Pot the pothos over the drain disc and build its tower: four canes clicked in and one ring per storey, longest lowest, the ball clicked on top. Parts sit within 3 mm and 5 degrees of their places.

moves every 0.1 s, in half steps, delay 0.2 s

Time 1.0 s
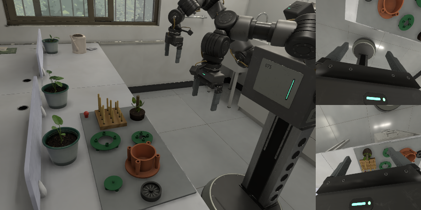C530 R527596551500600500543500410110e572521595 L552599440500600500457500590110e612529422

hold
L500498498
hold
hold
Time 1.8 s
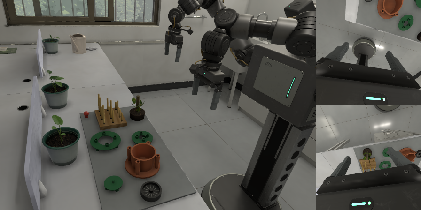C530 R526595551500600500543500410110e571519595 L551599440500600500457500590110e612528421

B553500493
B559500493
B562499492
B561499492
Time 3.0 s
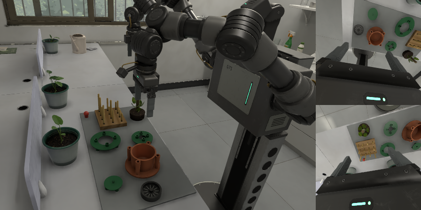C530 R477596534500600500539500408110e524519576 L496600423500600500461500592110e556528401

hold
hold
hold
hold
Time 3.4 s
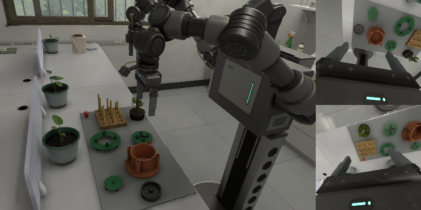C530 R478595535500600500539500408110e525519577 L497599423500600500461500592110e557528401

hold
hold
hold
L502520494500504500500e503502484
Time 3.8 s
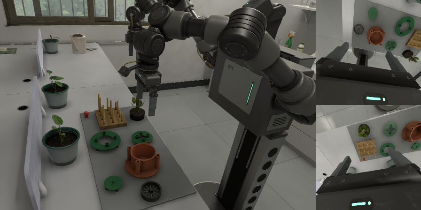C530 R478595535500600500539500408110e524519577 L497599423500600500461500592110e557528401

L509542489500508502460e504506466
L518576475502518504460e501522436
L524604466504528504460e498540416
L527622458504538506460e497552408
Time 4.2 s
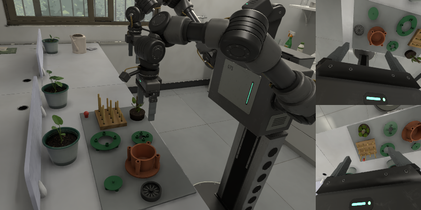C530 R478595535500600500539500408110e525519577 L498605422499600500465500594099e557528398

L527626458501542508460e498558416
L529626460501546510471e499562426
L526626466501548510500e499566436
L522628469499546510500e492572449
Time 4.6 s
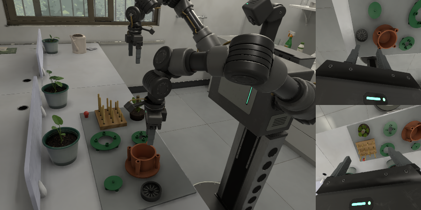C530 R478595534500600500539500408110e524519577 L504631413495600502492497600041e557538381

L518632475499544510500e487578461
L511630483499540508500
L507622488499532508500e486598475
L502594494500520506500e489582483
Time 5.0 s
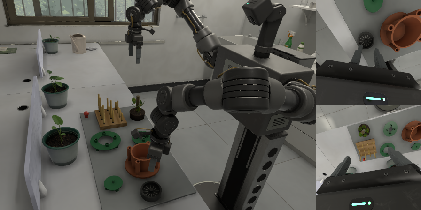C530 R478595534500600500539500408110e524519577 L508658407489599505525498597034e555553370

L502562498498510504500e493558491
L500534500e494530500
L502520500500500500500e496518502
L500510500e498508502
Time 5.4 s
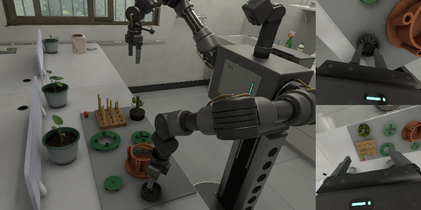C530 R478595534500600500539500408110e525519577 L508676406486599506538500593034e553570366

hold
hold
hold
hold
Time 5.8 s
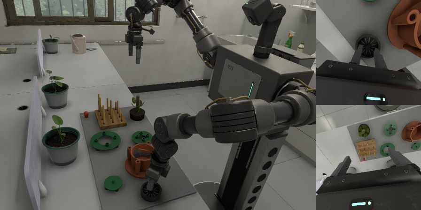C530 R478595534500600500539500408110e524519577 L508678406487599506538500593034e552572366

hold
L500512500e500516496
L500524500e503536488
L502532498
L500530498
L500522500
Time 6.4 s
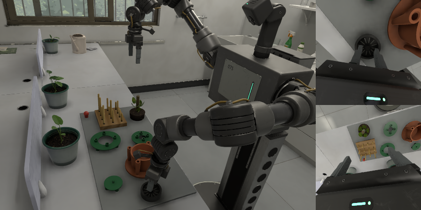C530 R478595535500600500539500408110e525519577 L508680406487599506538500593034e552576366

L502514500
hold
hold
L500500500
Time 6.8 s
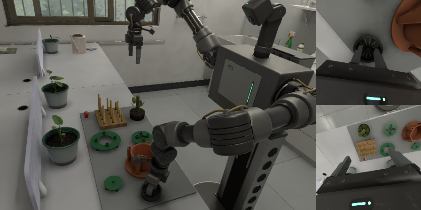C530 R478595535500600500539500408110e524519577 L509685406487599506538500593034e552580365

hold
hold
L500500500500500502478
hold
L500500500500500500500
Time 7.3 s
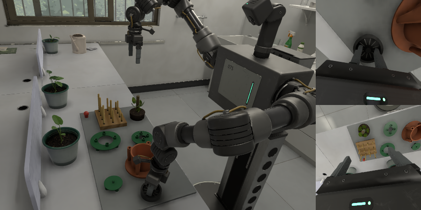C530 R478595535500600500539500408110e524519577 L509685406486599506538500593034e552580365

hold
hold
hold
hold
hold
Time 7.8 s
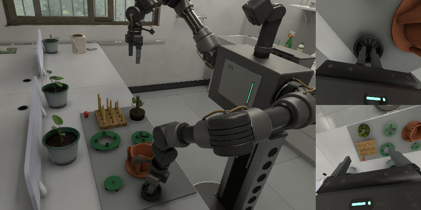C530 R478595535500600500539500408110e524519577 L509685406486599506538500593015e552580365

L500480498500500500496
L500456500
L500418504500502500500
L499394512500504500500e510420503
L489392543500512500500e498418528
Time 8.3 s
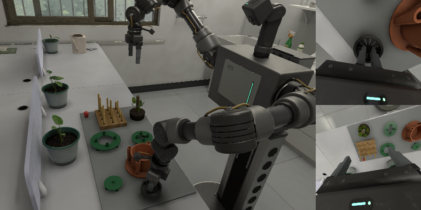C530 R478595534500600500539500408110e524519577 L508679406486599506538500593015e553577365

L478406579500518498500e480434559
L470432606500522498500e466456582
L465458620500524500500e459478595
L465486622500522500500e459496601
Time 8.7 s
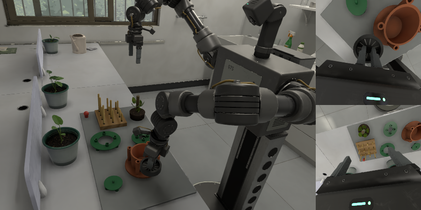C530 R478595534500600500539500408110e525519576 L505658417487599507546500589015e552562370

L470504610500518500500
L481520575500512500500
L489530537500506502500
L495528510
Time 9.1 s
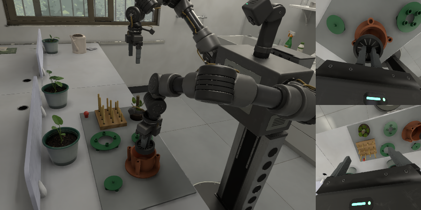C530 R478595535500600500539500408110e525519576 L499656441489599509559500581015e544560390

L500520500
L502510498502500500500
hold
hold
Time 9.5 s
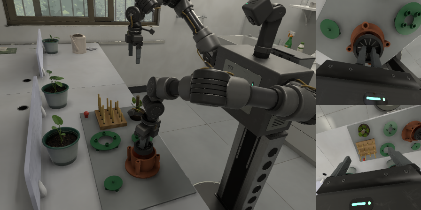C530 R478595534500600500539500408110e525519577 L498661444488599509560500580015e541565395

hold
hold
L500518500
L500540500
L500568500
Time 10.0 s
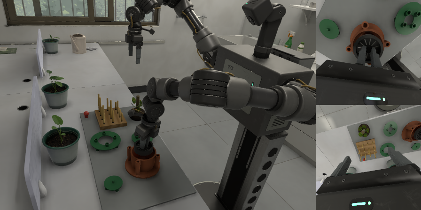C530 R478595535500600500539500408110e525519577 L498661444488599509560500580015e541565394

L500580500e489556513
L502576500e491550513
L502556500
L502536500500500502500
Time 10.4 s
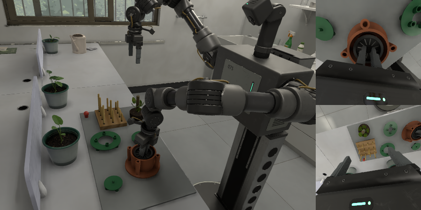C530 R478595535500600500539500408110e524519577 L498674444488599509560500580015e540574396

L502520500
L500508500
hold
hold
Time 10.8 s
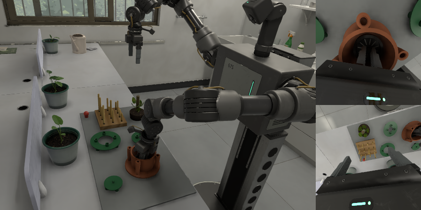C530 R478595535500600500539500408110e524519577 L498682444488599509560500580015e539580397

hold
L500502500500500500515
hold
hold
hold
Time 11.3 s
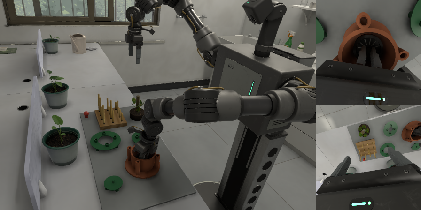C530 R478595535500600500539500408110e524519577 L498682444487599509560500580018e539580397

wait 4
R500500502
R502498506
R503496514500502500500
R505494520498502502500
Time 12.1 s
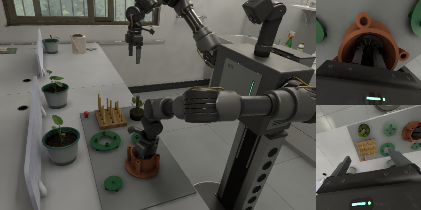C530 R478595535500600500539500408110e524519577 L498683444487599509560500580030e539580397

R504494528498504502500e519498521
R506492534498504502500e524496524 L500500500
R509492541498504502500e526498528
R513494547498504502500e530502536
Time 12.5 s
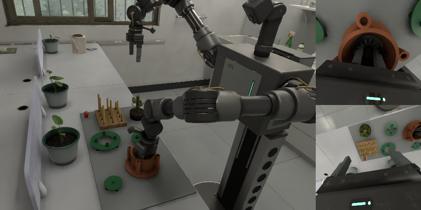C530 R478594539499600499537499407110e526519580 L498683444488599509560500580030e539580397

R514494553496506502500e533504538
R518496557496506500500e537508543
R522500558494504500500e539512545
R524504558492504499500e543516549
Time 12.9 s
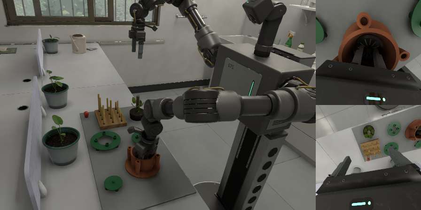C530 R480593548498600497534498406110e533519588 L498683444488599509560500580030e539580397

R528508558492504499500e544520553
R532514556490504499500e544526553
R534520553488502499500e544534555
R537526547486500497500e542540555
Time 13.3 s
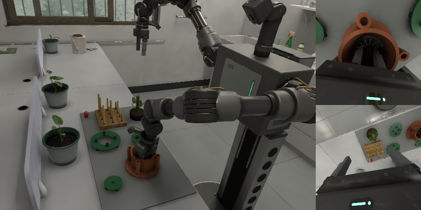C530 R485594561498600491531492405110e541523598 L498683444488599509560500580030e539580397

R537532541484498497500e538546553
R538540533482496497500e537552551
R538544523482494497500
R537548513482492495500
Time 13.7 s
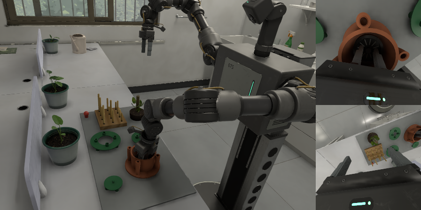C530 R493599571499598481530482407110e551531610 L498683444487599509560500580030e539580397

R534552502480490495500
R528556494478488496500
R523558484480488497500e504576530
R518558475482488497500e494580526
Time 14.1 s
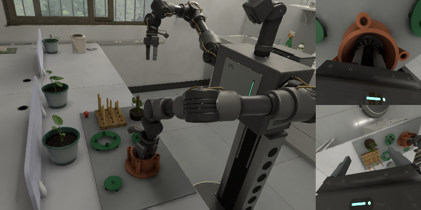C530 R500609574503594467535468412110e556545620 L498683444487599509560500580030e539580397

R510558469482488499500e485580517
R505558462484486499500e479576513
R501556454486486499500e470572504
R496552448488484499500e458570497
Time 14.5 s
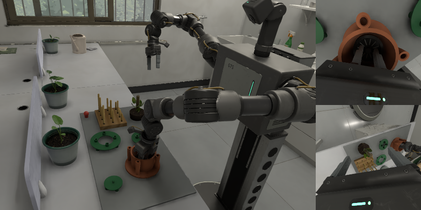C530 R504622570508589454542455421110e556561625 L498683444487599509560500580030e539580397

R492548443490482499500e450562492
R492542441492480501500e447550482
R492536441496480502500e445538480
R490528441498478504500
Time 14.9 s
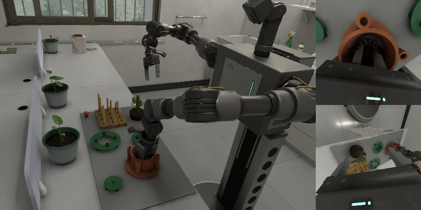C530 R503633559515584448550448431110e548575625 L498683444487599509560500580030e539580397

R490524443502478506500
R490518445503478508500
R489514451505478508500
R487508459507476509500e444502464
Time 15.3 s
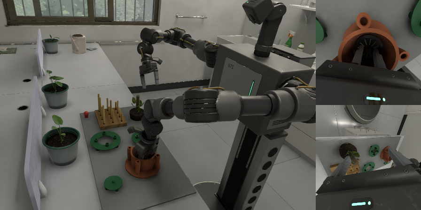C530 R501639547521583449562448441110e536582620 L498683444487599509560500580030e539580397

R486504467509478509500
R484498473513480511500e452472467
R485500479515482511500e460448467
R481492487515482513500e468426468
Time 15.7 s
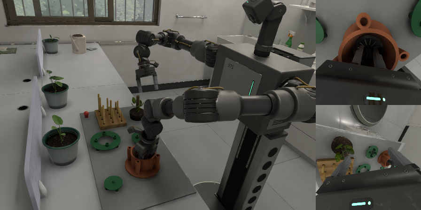C530 R498641538523587457574455449110e524584612 L498683444488599509560500580030e539580397

R480490495515484513500e474436470
R482488501517486513500e478448472
R481488507517488513500e482452473
R479486511517490513500e488448475
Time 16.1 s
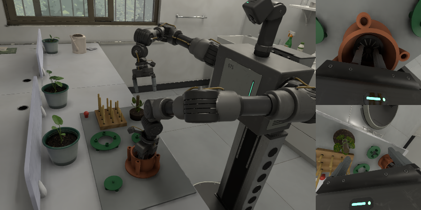C530 R495640535520593470583467455110e517572605 L498683444488599509560500580030e539580397

R479482513515490513500e492452477
R481480515515492513500e495456480
R481480519515494511500e499456484
R482482521515496511500e501458484
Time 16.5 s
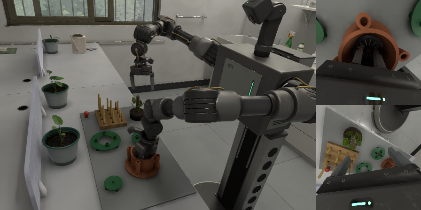C530 R490638537513598482589481459110e514562600 L498683444488599509560500580030e539580397

R485482519513496509500e503462488
R487482517511498509500e505466488
R487482515509498509500e505470490
R491486513508498507500e505476492
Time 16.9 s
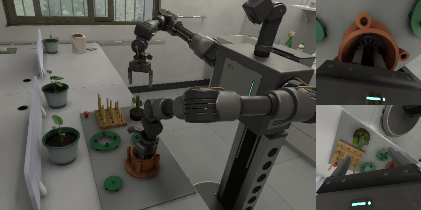C530 R487634541506600493592492461110e514553597 L498683444488599509560500580030e539580397

R493488512506498504500e504482494
R493492510506500502500e502486494
R496494506504500502500e502490496
hold
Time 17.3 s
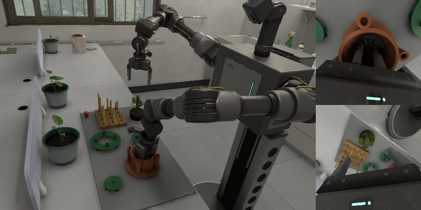C530 R485631544501600498593498462110e515548595 L498683444487599509560500580030e539580397

hold
R500516500500500500460 L502480500
R500534500500500500460 L500456500
R502558502500500500460 L498422498
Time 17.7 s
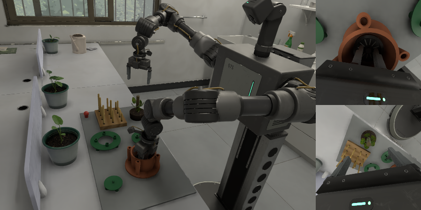C530 R484630544500600500593500462110e515547595 L498683444488599509560500580030e539580397

R502572502500500500460 L500398498e511424489
R502564500500500500464 L504400496e513424489
R500544500e488534503 L513420491e515438485
R500526500 L538436469498500496500
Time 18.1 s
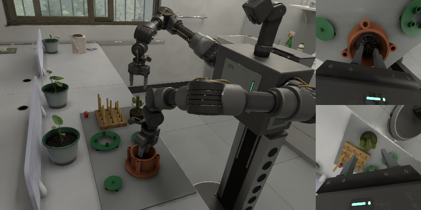C530 R484641545500600500593500462066e513553595 L498668444487599509560500580030e540570394

R500516498 L564440446
R500506498 L585442428496500494500
L596444421495500492500e552442421
L598446417495500492500e560442424
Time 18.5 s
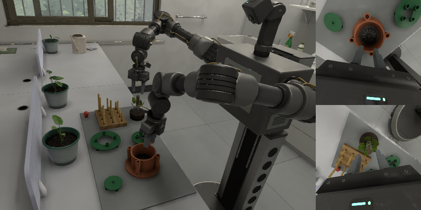C530 R484648545500600500593500462044e511557595 L505653438489599508560500580030e545558386

L600448417493500491500e568444421
L602454415493500489500e571454425
L602456415495500490500e577460427
L600462415495500492500e581466428
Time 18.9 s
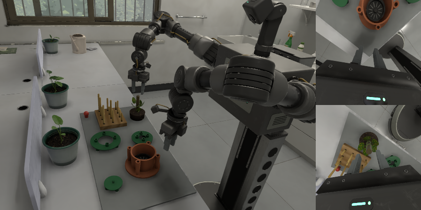C530 R484648545500600500593500462044e511558595 L525641421493600504560501580030e558546370

L594470422496500494500e581474434
L574484439496500494500
L547498463
L521506483
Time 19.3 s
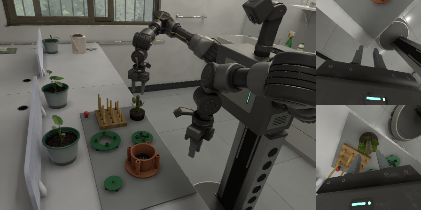C530 R484648545500600500593500462044e511557595 L546633404498600501560500580030e575539355

L506504494
hold
hold
hold
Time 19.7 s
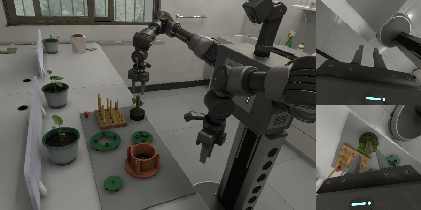C530 R484648545500600500593500462044e511557595 L552633399500600500560500580030e580539350

hold
R502518500
R504536498e492530501
R504548500e492538505
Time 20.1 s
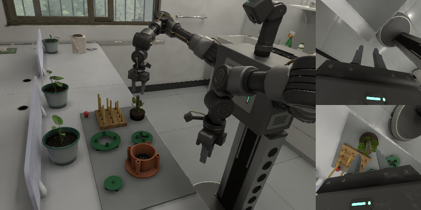C530 R484648545500600500593500462044e511557595 L552633399500600500560500580030e580538350

R502546500e492534503
R500534500e494522502
R500522500e496512500
R500510498e498502500
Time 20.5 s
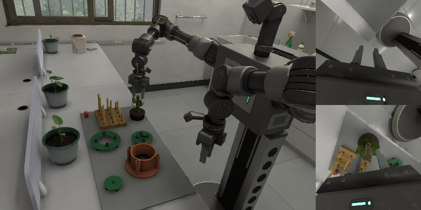C530 R485657545500600500593500462044e509564595 L552633399500600500560500580030e580539350

hold
hold
L500500500
hold
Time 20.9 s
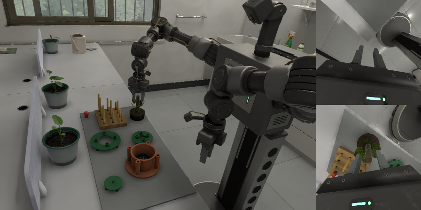C530 R485660544500600500593500462044e508565594 L552633399500600500560500580030e580538350

R500498500500500500473
hold
hold
hold
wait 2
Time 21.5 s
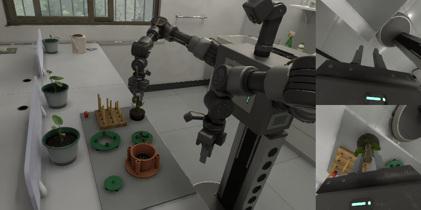C530 R485660544500600500593500462025e508565594 L552633399500600500560500580030e580539350

R502500500
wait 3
R500484500500500500496
R500464494
R505446462500498502500
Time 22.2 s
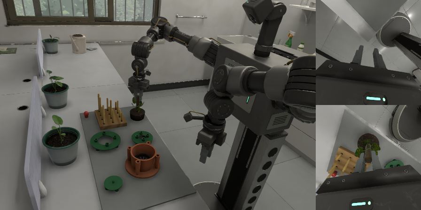C530 R485660545500600500593500462019e508565594 L552633399500600500560500580030e580539350

R509436428500496502500
R513440401500494500500e465446425
R514448383500492500500e461444405
R517456377500490500500e460454391
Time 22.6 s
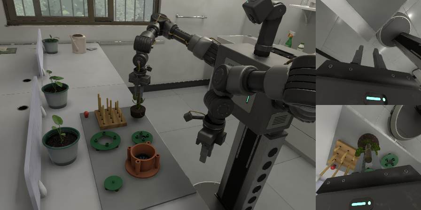C530 R486649535499600500593501464019e506560590 L552633400500600500560500580030e580539350

R517462377500490500500e466458389
R517466375498490500500e472462384
R519470375498488500500e480466384
R517472373500488500500
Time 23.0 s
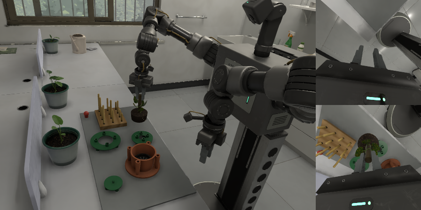C530 R489640509500600501595501470019e498549568 L552633399500600500560500580030e580539351

R517474371500488500500
R517476373500490500500
R517478375498490500500e508484382
R517480373498490500500e517486379
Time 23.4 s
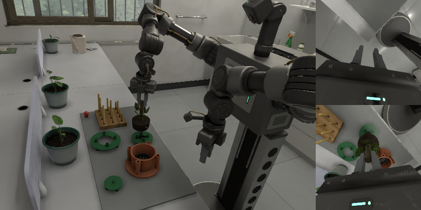C530 R493635483500600501598500478019e495543543 L552633399500600500560500580030e580539351

R519482373498490500500e523492379
R518490381500492502500e526500386
R513496395500494502500e527506400
R509510430e519512435
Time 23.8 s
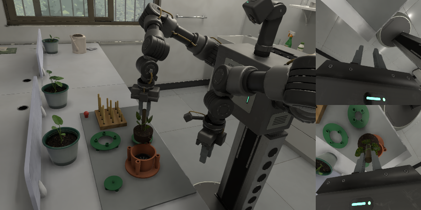C530 R497631456501600500599500485019e498541518 L552633399500600500560500580030e580538351

R504520466
R501520492
R498514502
hold
